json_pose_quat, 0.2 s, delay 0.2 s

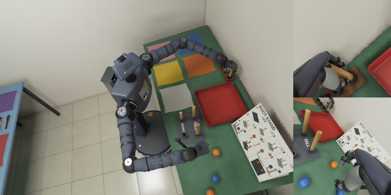R 562 -296 253, 0 0 -100, 58 81 0, 45, tips 15 17 124, 24 77 125, 6 77 125, -10 40 66, -21 39 60. L 684 462 80, 0 0 -100, -93 -36 0, 19, tips 15 -28 125, 24 -62 126, 6 -62 126, -10 -40 66, -22 -39 59. Base. Camera 599 -632 1489, -33 43 -84, 93 31 -21
{"right": {"position": [0.562, -0.296, 0.253], "rotation": [0.001, 0.306, 0.952, 0.001], "gripper": 0.045, "thumb": [0.015, 0.017, 0.124], "index": [0.024, 0.077, 0.125], "middle": [0.006, 0.077, 0.125], "ring": [-0.010, 0.040, 0.066], "little": [-0.021, 0.039, 0.060]}, "left": {"position": [0.684, 0.462, 0.080], "rotation": [0.001, -0.824, 0.567, -0.001], "gripper": 0.019, "thumb": [0.015, -0.028, 0.125], "index": [0.024, -0.062, 0.126], "middle": [0.006, -0.062, 0.126], "ring": [-0.010, -0.040, 0.066], "little": [-0.022, -0.039, 0.059]}, "base": [0.000, 0.000, 0.000]}

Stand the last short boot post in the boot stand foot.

{"right": {"little": [-0.021, 0.039, 0.059]}, "left": {"position": [0.684, 0.462, 0.079], "gripper": 0.002, "thumb": [0.017, -0.047, 0.119], "index": [0.022, -0.054, 0.123], "middle": [0.006, -0.054, 0.122], "ring": [-0.010, -0.040, 0.063], "little": [-0.021, -0.039, 0.057]}}
